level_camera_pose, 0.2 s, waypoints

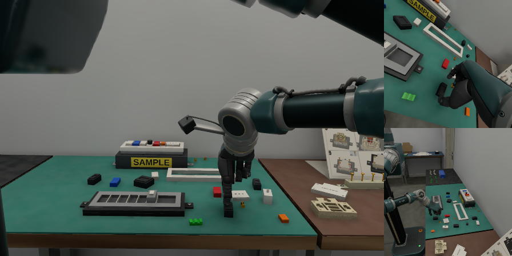R 82 260 564, -1 100 -1, 7 1 100, 33, tips 15 13 125, 15 79 125, 6 43 74, -10 40 66, -22 39 59. Base. Camera 309, 0 19 98, 100 -2 0
R521565391499600499507501600033t500500500i500500500m500500500r500500500l500500500 B500500500

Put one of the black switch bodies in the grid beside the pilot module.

R522566390499600499507501600033t501500500m500500499 B499500500
